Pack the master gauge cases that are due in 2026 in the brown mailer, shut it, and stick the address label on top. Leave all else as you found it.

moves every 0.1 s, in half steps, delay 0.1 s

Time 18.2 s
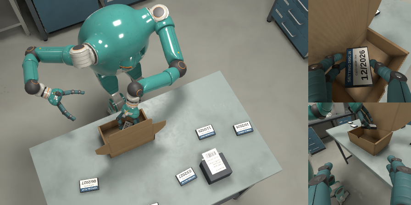C565 R409915442586547481475507403126t500425646i512574647m488574647e342917520 L472915410480582447412509547059t500532646i512451647m488460650e537895485

hold
hold
hold
L499528502
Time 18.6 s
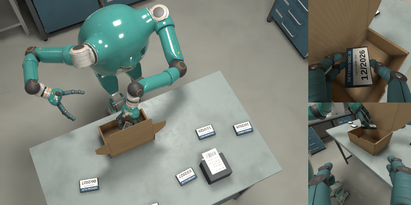C565 R409915442586546481475507403126t500425646i512574647m488574647e342917520 L472915410480582446412509547059t500532646i512451647m488460650e537895485

L498556503
L499572502
L500574500
L499568502
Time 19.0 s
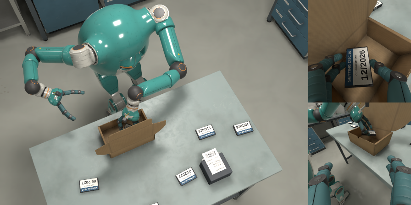C565 R409915442586546481475507403126t500425646i512574647m488574647e342917520 L472927410480582447412509547059t500532646i512451647m488460650e538901487

L499556502e500538510
L502542501
L500528500
L500512500
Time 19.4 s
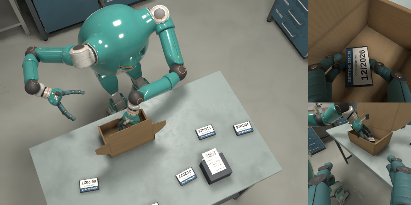C565 R409915442586546481475507403126t500425646i512574647m488574647e342917520 L472939410480582446412509547059t500532646i512451647m488460650e539909489

hold
L502506501
hold
Lt500510500m500490500
Lt500515500m500488499
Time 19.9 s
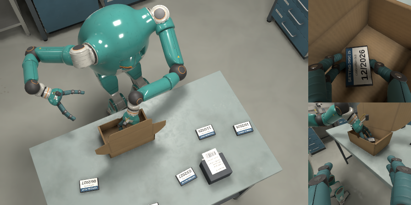C565 R409915443586546481475507403126t500425646i512574647m488574647e342917520 L472939410480582446412509547059t500532646i512451647m488460650e539910489

Lt500517500m500488499
Lt500512499m500488499
L500504500t500511499
Lm500498500
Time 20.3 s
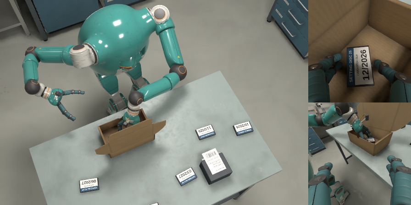C565 R409915442586546481475507403126t500425646i512574647m488574647e342917520 L472939410480582446412509547078t500545646i512451647m488449649e539910489

Lt500503500m500501501
Lt500496501m500503501
Lt500490502
Lt500489501
